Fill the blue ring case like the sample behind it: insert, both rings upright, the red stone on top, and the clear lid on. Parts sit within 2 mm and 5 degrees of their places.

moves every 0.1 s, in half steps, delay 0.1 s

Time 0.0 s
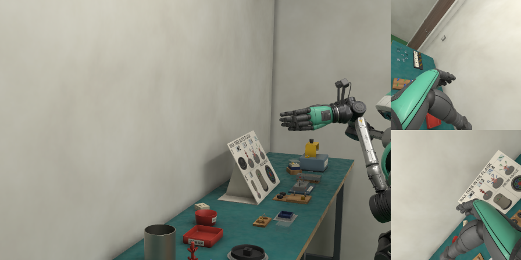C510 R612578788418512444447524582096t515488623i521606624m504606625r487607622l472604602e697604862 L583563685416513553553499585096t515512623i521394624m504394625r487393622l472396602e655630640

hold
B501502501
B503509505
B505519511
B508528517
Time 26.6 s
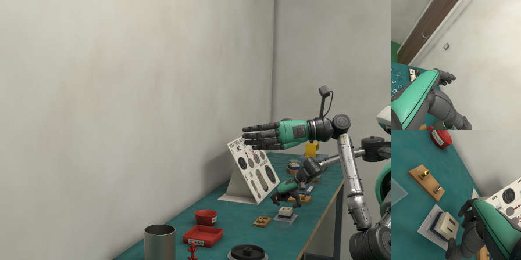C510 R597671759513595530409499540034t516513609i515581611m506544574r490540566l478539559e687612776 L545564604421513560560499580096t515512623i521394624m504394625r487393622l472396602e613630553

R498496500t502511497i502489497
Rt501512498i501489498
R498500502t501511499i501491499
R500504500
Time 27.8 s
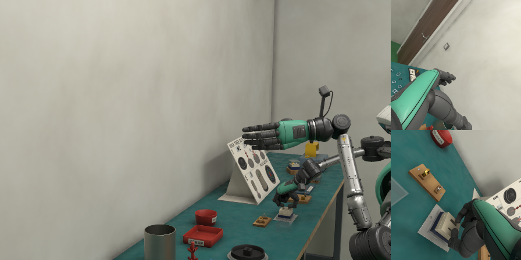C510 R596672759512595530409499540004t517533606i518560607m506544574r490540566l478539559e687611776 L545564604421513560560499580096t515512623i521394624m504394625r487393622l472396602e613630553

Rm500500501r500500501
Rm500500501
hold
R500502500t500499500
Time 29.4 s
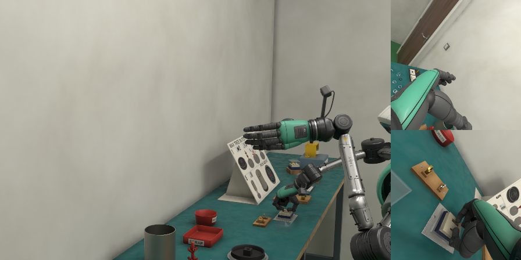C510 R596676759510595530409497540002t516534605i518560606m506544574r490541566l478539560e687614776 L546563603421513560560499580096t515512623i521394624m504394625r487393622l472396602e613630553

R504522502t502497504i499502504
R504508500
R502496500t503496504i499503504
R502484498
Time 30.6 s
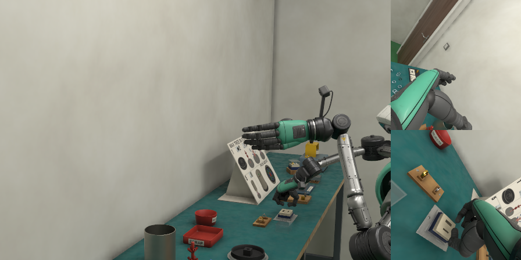C510 R596670759513595530409499540004t517533607i518561608m506543574r490541566l478539560e687610776 L545563604421513560560499580096t515512623i521394624m504394625r487393622l472396602e613630553

R492490495500484500500
R488494493500476502500
R485498491500468502500
R483500491500462502500
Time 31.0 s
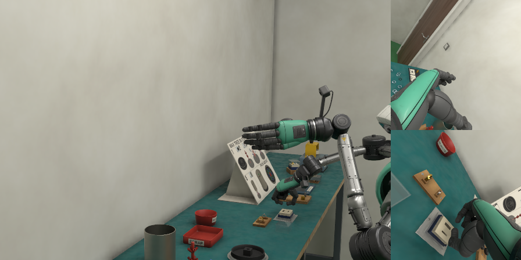C510 R594669758508595531404499528004t517533607i518561608m506543574r490541566l478539560e688610776 L545563604421513560560499580096t515512623i521394624m504394625r487393622l472396602e613630553

R481498491502460502500
R481500491502462504500
R481500491500462504500
R481500491500462502500
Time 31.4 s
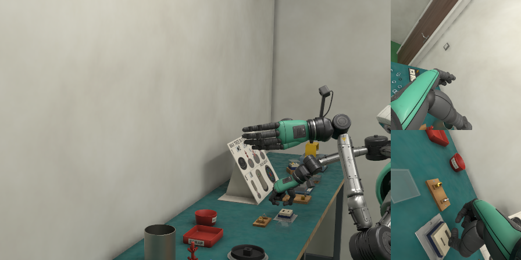C510 R590669756498595533400497501004t517533607i518561608m506543574r490541566l478539560e691611777 L545563604421513560560499580096t515512623i521394624m504394625r487393622l472396602e613630553

R481498491500462502500e506492502
R483500491500460502500
R482500493500460502500
R481498491500462502500
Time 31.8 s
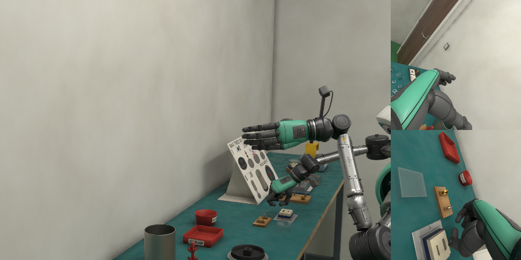C510 R585669754488594530404496473004t517533607i518561608m506543574r490541566l478539560e692610777 L545564604421513560560499580096t515512623i521394624m504394625r487393622l472396602e613630553

R481498491500462504500
R481500491500462504500
R480500493500460502500
R480500493502460502500
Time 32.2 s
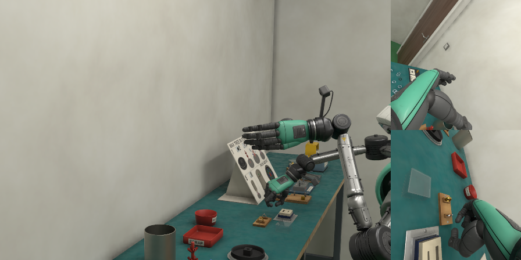C510 R581669752478594525415494448004t517533607i518561608m506543574r490541566l478539560e691610777 L545563604421513560560499580096t515512623i521394624m504394625r487393622l472396602e613630553

R480500493502460502500
R480500493502462502500
R480500493500462502500
R481500491500460502500
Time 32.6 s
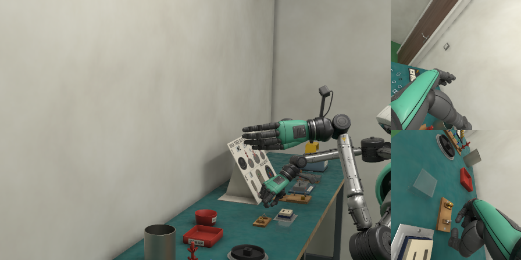C510 R576669750471594519433494426004t517533607i518561608m506543574r490541566l478539560e687612776 L545563604421513560560499580096t515512623i521394624m504394625r487393622l472396602e613630553

R481500491500460502500
R480500493502462502500e463512483
R482502495502466502500
R486508495502476502500
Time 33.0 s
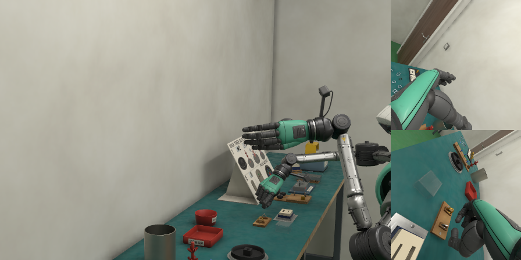C510 R572669748466593510456493411004t517533607i518561608m506543574r490541566l478539560e680617773 L545563604421513560560499580096t515512623i521394624m504394625r487393622l472396602e613630553

R494518496500486502500
R498514500
R500504500500498500500
R500500500
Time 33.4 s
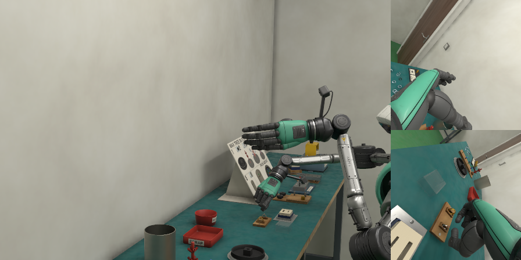C510 R571671747464593506464492407004t517533607i518561608m506543574r490541566l478539560e677619771 L545564604421513560560499580096t515512623i521394624m504394625r487393622l472396602e613630553

hold
hold
hold
R500514502
R500526500
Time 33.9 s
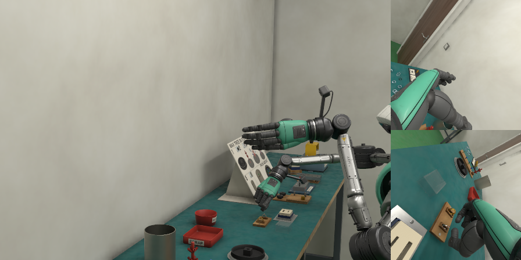C510 R571671747464593506464493407004t517533607i518561608m506543574r490541566l478539560e676619771 L545563604421513560560499580096t515512623i521394624m504394625r487393622l472396602e613630553

R500532500
R500526500
R502516500
hold
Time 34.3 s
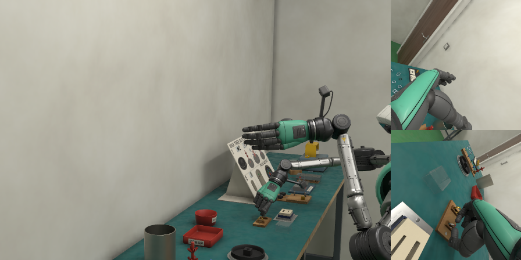C510 R571677747464593506464493407004t517533607i518561608m506543574r490541566l478539560e676622770 L545564604421513560560499580096t515512623i521394624m504394625r487393622l472396602e613630553

R500498500
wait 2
Rt500504500i501495500
hold
Ri501495500
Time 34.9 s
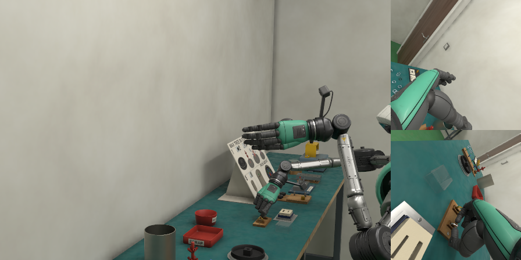C510 R571678747464593506464493407003t517534607i518560608m506543574r490541566l478539560e676622770 L545563604421513560560499580096t515512623i521394624m504394625r487393622l472396602e613630553

Rt500502499i500495499
Ri500495499
Rt500502500i500496500
Rt500498500i500500499r500500499l501500499
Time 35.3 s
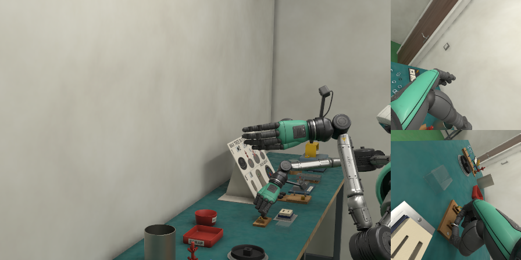C510 R571678747464593506464493407000t517537606i519554608m506543574r490541566l478539560e676622770 L545563604421513560560499580096t515512623i521394624m504394625r487393622l472396602e613630553

Ri500501499m500500499
hold
Rt500501499i500498500r500500499l500500499
Rm500500499
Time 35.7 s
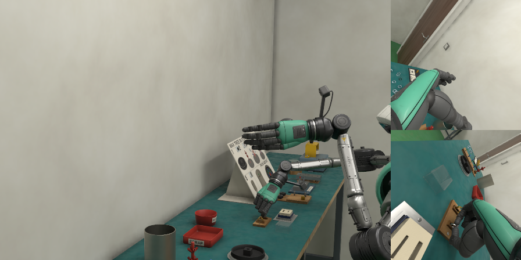C510 R571678747464593506464493407000t517536607i519554607m506543573r490541566l479539559e676622770 L545563604421513560560499580096t515512623i521394624m504394625r487393622l472396602e613630553

Rt500503500i500499501m500500501r500500501l500500501
Rt500501500
Rm500500501r500499500l500499500
Ri500498499m500500499r500500499l500500499
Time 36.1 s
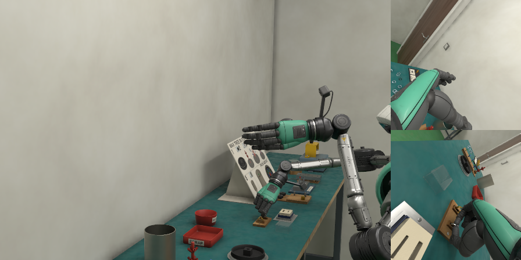C510 R571678747464593506464493407000t517537606i519553608m506543574r490540566l479539559e676622770 L545563604421513560560499580096t515512623i521394624m504394625r487393622l472396602e613630553

R500494500t500501500
R500482500
R500468500r500500499
R502458500
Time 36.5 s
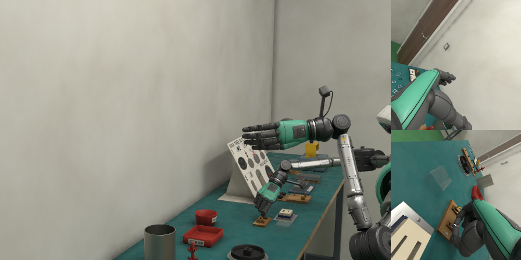C510 R571676747464593506464493407000t517537606i519552608m506543573r490540565l479539559e676621770 L545564604421513560560499580096t515512623i521394624m504394625r487393622l472396602e613630553

R506462500500508500500e513476511
R512474503500520500500t500501500e527474516
R520488505500530500500
R524494506500536500500
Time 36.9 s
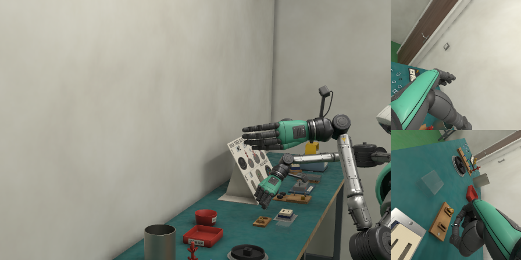C510 R572669747465593509458493409000t517538606i519552608m506543573r490540564l479539558e679617772 L545564604421513560560499580096t515512623i521394624m504394625r487393622l472396602e613630553

R524498506498538500500
R524500506498540500500
R524500508500540500500
R524500508500540500500
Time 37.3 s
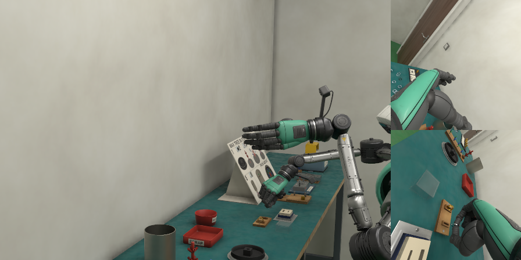C510 R577669749469593518436493424000t517538606i519552608m506543573r490540564l479539558e687613776 L545563604421513560560499580096t515512623i521394624m504394625r487393622l472396602e613630553

R524498506498540500500
R524498506498540500500e520484505
R524500508500540500500e520488505
R524500508500540498500
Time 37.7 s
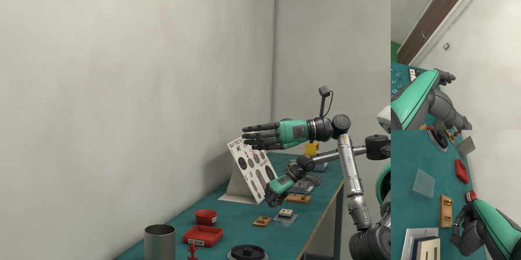C510 R582669751475593526417493445000t517538606i519552608m506543573r490540564l479539558e692609777 L545563604421513560560499580096t515512623i521394624m504394625r487393622l472396602e613630553

R524500508500540498500
R524500508500540500500
R523500510500540500500
R521498509500540500500
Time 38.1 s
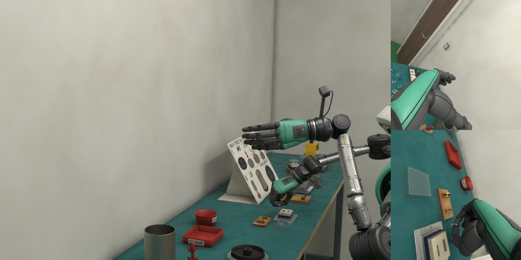C510 R587669753483593532405493470000t517538606i519552608m506543573r490540564l479539558e695610778 L545563604421513560560499580096t515512623i521394624m504394625r487393622l472396602e613630553

R522500507498540498500
R524502508498540498500
R523500510500540500500
R521498509502540500500e486496497
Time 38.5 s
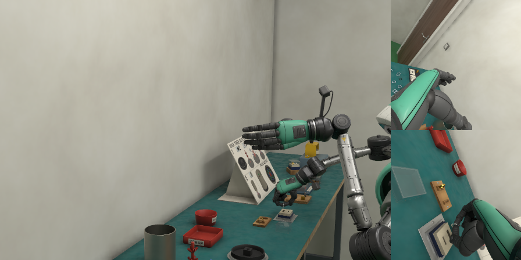C510 R592669755494594535400494499000t517538606i519552608m506543573r490540564l479539558e694611778 L545563604421513560560499580096t515512623i521394624m504394625r487393622l472396602e613630553

R522500507500540498500
R522500507500538498500
R518504507500530498500
R512510505500520500500
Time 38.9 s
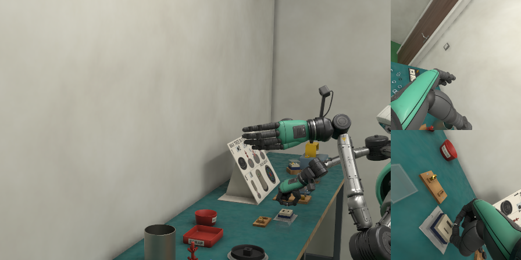C510 R597669757504593536404494527000t517538606i519552608m506543573r490540564l479539558e692611777 L545563604421513560560499580096t515512623i521394624m504394625r487393622l472396602e613630553

R506512502500512500500
R504508500
hold
hold
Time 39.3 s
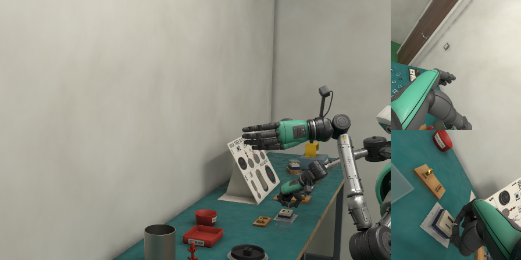C510 R599671758508593535407494537000t517538606i519552608m506543573r490540564l479539558e690612777 L545563604421513560560499580096t515512623i521394624m504394625r487393622l472396602e613630553

R500500500
hold
hold
R500502498506498500500
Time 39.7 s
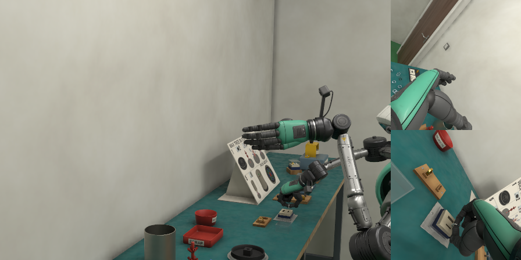C510 R599671758508593535407494536000t517538606i519552608m506543573r490540564l479539558e690612777 L545563604421513560560499580096t515512623i521394624m504394625r487393622l472396602e613630553

R500504498510498503500
R502504496512498503500
R502504496512498503500
R500508498512498501500
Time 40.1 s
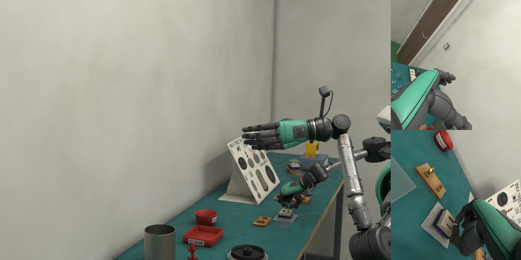C510 R599671758506591540407491535000t517538606i519552608m506543573r490540564l479539558e689612777 L545563604421513560560499580096t515512623i521394624m504394625r487393622l472396602e613630553

R500510498508498501500
R500506500504500500500
hold
hold
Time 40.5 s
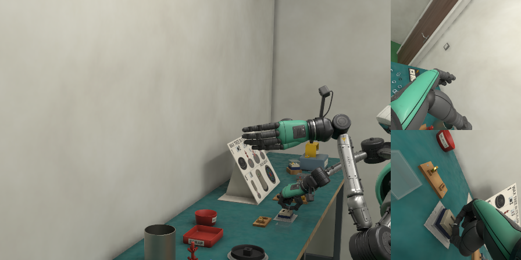C510 R599673757505589546406488533000t517538606i519552608m506543573r490540564l479539558e688613776 L545564604421513560560499580096t515512623i521394624m504394625r487393622l472396602e613630553

hold
hold
R500502500
R498506500
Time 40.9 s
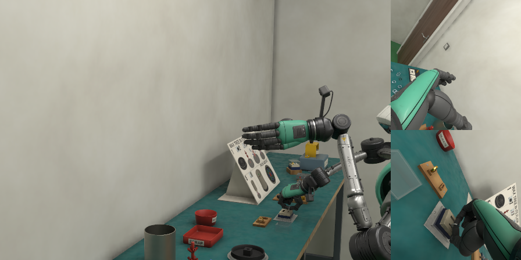C510 R599673757505589546407488533000t517538606i519552608m506543573r490540564l479539558e688613776 L545563604421513560560499580096t515512623i521394624m504394625r487393622l472396602e613630553

R498506500
R500504500
R500504500
hold
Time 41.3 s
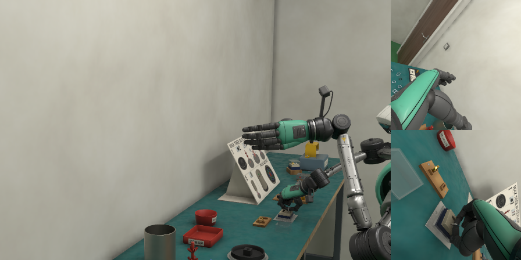C510 R599674757505589546407488533000t517538606i519552608m506543573r490540564l479539558e688614776 L545563604421513560560499580096t515512623i521394624m504394625r487393622l472396602e613630553

R500502500
hold
hold
R500500500
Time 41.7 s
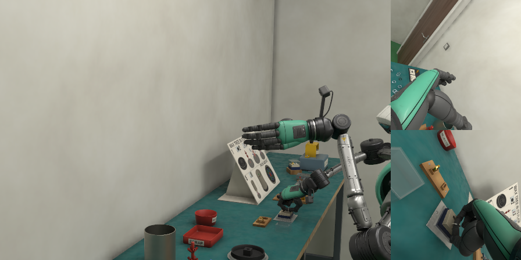C510 R598675757505589546407488533000t517538606i519552608m506543573r490540564l479539558e687614776 L545563604421513560560499580096t515512623i521394624m504394625r487393622l472396602e613630553

hold
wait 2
Rt500499500i500501500
Rt500495500i499507500r500500501
Rt500490501i498513500m500500501l500500501
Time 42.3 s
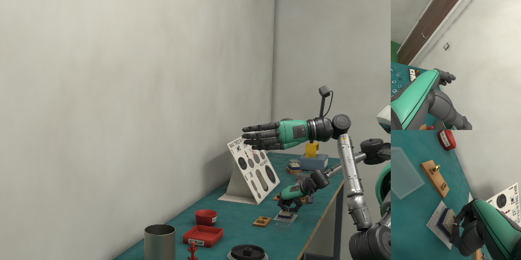C510 R598675757505589546407488533000t517538606i519552608m506543573r490540564l479539558e687614776 L545563604421513560560499580096t515512623i521394624m504394625r487393622l472396602e613630553

Rt500489500i498513500m500500502r500500502
Ri499509500
Rt500494500
Rt500499500
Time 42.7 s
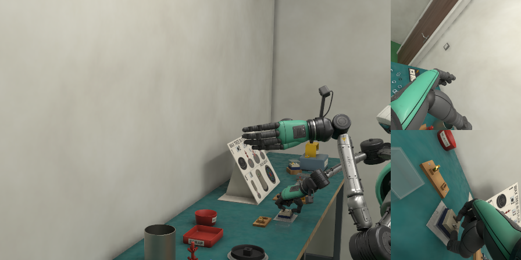C510 R598675757505589546407488533013t517527606i517567608m506543574r490540566l478539559e687614776 L545563604421513560560499580096t515512623i521394624m504394625r487393622l472396602e613630553

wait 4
R500498500
R500494500
R500488500
R496480496e496488500
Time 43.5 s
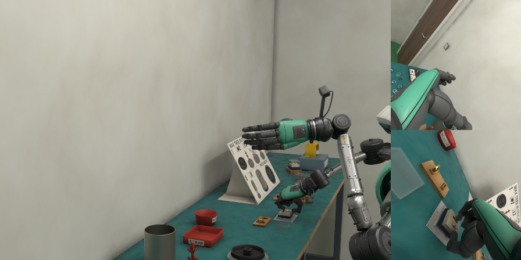C510 R598674757505589546407488533014t517526606i517568608m506543575r490540566l478539559e687614776 L545563604421513560560499580096t515512623i521394624m504394625r487393622l472396602e613630553

R485474489502500500500e480484495
R464476476502500496500
R437486458503502492500
R418496444505504490500
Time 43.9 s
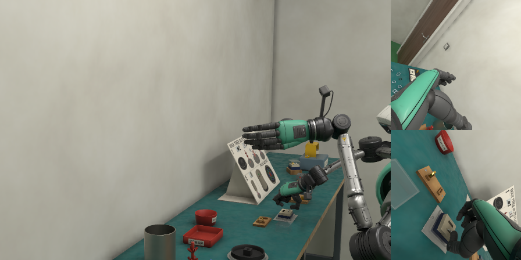C510 R595670755506588547406488533014t517526606i517568608m506543575r490540566l478539559e683612775 L545563604421513560560499580096t515512623i521394624m504394625r487393622l472396602e613630553

R408498438505504490500e388500434
R410498438505504490500e397498427
R416496442505504492500e411500424
R435504454504502494500
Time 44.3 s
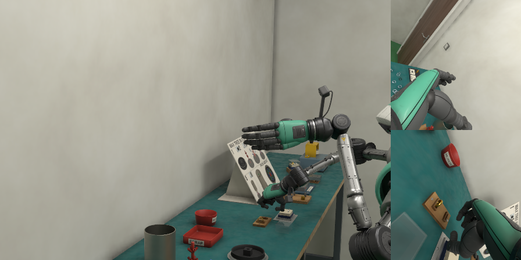C510 R575669742515586549407495536014t517526606i517568608m506543575r490540566l478539559e657612758 L545564604421513560560499580096t515512623i521394624m504394625r487393622l472396602e613630553

R462516473
R483520489500500500500
hold
R500502500500500500500
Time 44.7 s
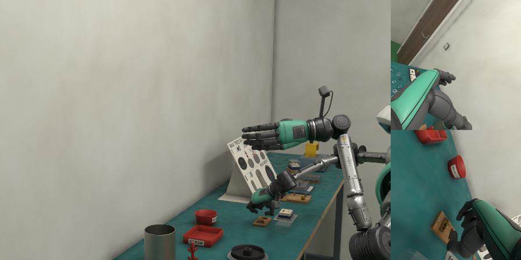C510 R568672736517585550407497537014t517526606i517568608m506543575r490540566l478539559e652614752 L545564604421513560560499580096t515512623i521394624m504394625r487393622l472396602e613630553

hold
hold
hold
hold
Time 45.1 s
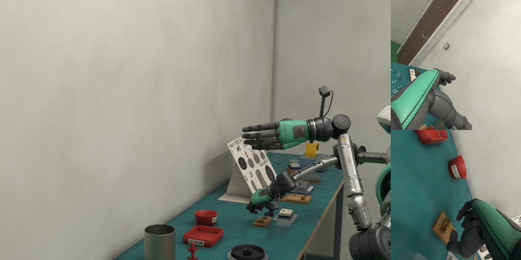C510 R568672736517585550407497537014t517526606i517568608m506543575r490540566l478539559e652614752 L545563604421513560560499580096t515512623i521394624m504394625r487393622l472396602e613630553

R498512500502500500500
R496524500504500500500
R498530500
R500524502
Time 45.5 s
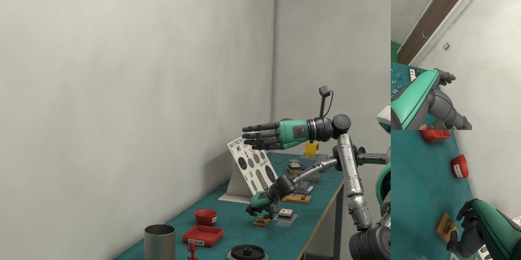C510 R567675736517584552407496537014t517526606i517568608m506543575r490540566l478539559e651615751 L545563604421513560560499580096t515512623i521394624m504394625r487393622l472396602e613630553

R502514504
hold
hold
R500500500
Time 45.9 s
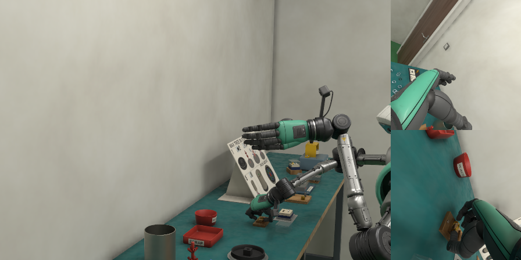C510 R568678737517584552407496537014t517527606i517568608m506543575r490540566l478539559e651617750 L545563604421513560560499580096t515512623i521394624m504394625r487393622l472396602e613630553

hold
hold
R500500498
R500500496
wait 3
Rt501505500i501495500
hold
